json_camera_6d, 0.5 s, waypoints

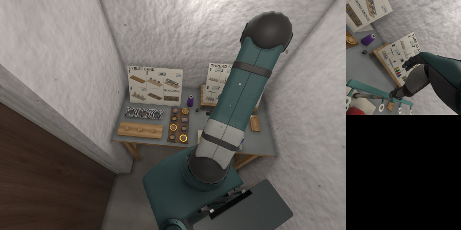R 294 -46 905, 34 45 83, 6 -89 46, 76, tips 15 1 124, 21 92 125, 4 93 125. Base. Camera 1073, 0 -52 -86
{"arm": {"position": [0.294, -0.046, 0.905], "rotation": [-0.938, 0.107, 0.329, 0.058, -0.889, 0.455], "gripper": 0.076, "thumb": [0.015, 0.001, 0.124], "index": [0.021, 0.092, 0.125], "middle": [0.004, 0.093, 0.125]}, "base": [0.000, 0.000, 0.000]}

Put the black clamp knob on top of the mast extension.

{"arm": {"position": [0.237, -0.095, 0.983], "rotation": [-0.931, 0.128, 0.342, -0.076, -0.984, 0.162], "gripper": 0.053, "thumb": [0.016, 0.015, 0.124], "index": [0.021, 0.078, 0.125], "middle": [0.004, 0.081, 0.125]}, "base": [0.000, 0.000, 0.000]}
